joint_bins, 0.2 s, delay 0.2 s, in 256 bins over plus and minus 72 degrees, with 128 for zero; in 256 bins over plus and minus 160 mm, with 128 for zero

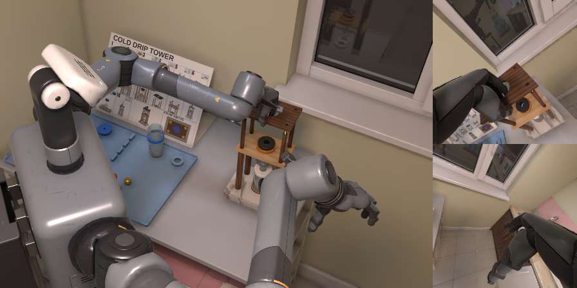R joints 79 94 -65 133 75 -69 64, 542 -224 1338, 0 0 -100, 100 0 0, 96, tips 17 -13 122, 29 106 123, 6 107 125, -18 107 121. L joints 49 58 -54 106 34 -91 93, 636 255 1165, 3 1 -100, -77 -64 -3, 20, tips 17 -29 123, 25 -65 124, 6 -66 124, -14 -43 57. Torso joints 867. Base. Camera -14 -780 2315, 30 62 -72, 91 -40 3

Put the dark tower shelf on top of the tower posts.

128 128 128 128 128 128 128 255 128 128 128 128 128 128 128 128 128 128 128 128 127 128 128 127 127 129 128 14 128 128 128 128 128 128 128 128 128 128 128 128 128 128 128 128
